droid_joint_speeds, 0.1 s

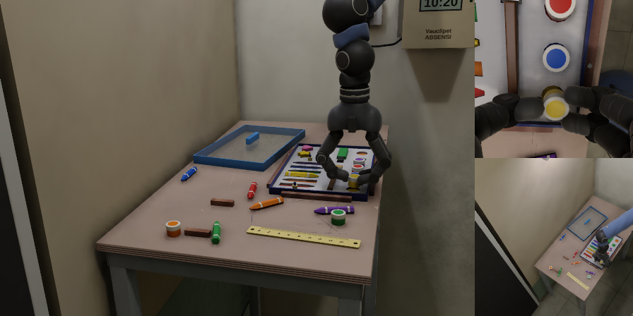R joints 86 63 -121 118 -60 -17 -38, 534 -402 30, -1 1 -100, -100 2 1, 17, tips 0 -21 158, 15 19 160, -15 19 160. Torso joints 893. Base. Camera 464 622 437, 29 -90 -32, -96 -29 -5

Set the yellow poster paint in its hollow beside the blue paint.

[-0.02, 0.00, 0.01, -0.07, 0.03, 0.10, -0.06, 0.98, 0.000, 0.000, 0.000, 0.000, 0.000, 0.000, 0.000, 0.000, 0.000, 0.000, 0.000, 0.000, 0.00]
